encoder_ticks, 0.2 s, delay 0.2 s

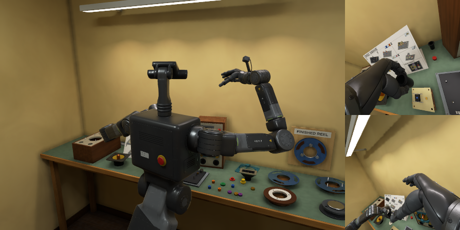R joints 78 34 -23 106 -82 67 -120, 396 -52 641, -24 89 -40, 87 37 31, 96, tips 15 -12 123, 21 106 124, 4 106 125, -13 107 122, -28 104 102. L joints 17 65 -8 134 41 -105 72, 366 380 244, 0 0 -100, -79 -61 0, 26, tips 15 -25 124, 24 -66 125, 6 -66 125, -10 -43 56, -22 -42 51. Torso joints 369. Base. Camera -841 -747 836, 74 62 -26, 64 -77 -2
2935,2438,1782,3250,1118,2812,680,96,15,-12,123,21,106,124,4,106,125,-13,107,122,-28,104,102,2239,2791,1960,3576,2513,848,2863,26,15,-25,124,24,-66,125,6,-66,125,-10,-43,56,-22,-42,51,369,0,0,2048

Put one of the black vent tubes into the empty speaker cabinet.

2936,2437,1782,3249,1118,2813,680,96,15,-12,123,21,106,124,4,106,125,-13,107,122,-28,104,102,1907,2812,2345,3536,2547,897,2792,12,16,-38,121,23,-60,124,6,-62,124,-10,-43,56,-22,-42,51,368,0,0,2048
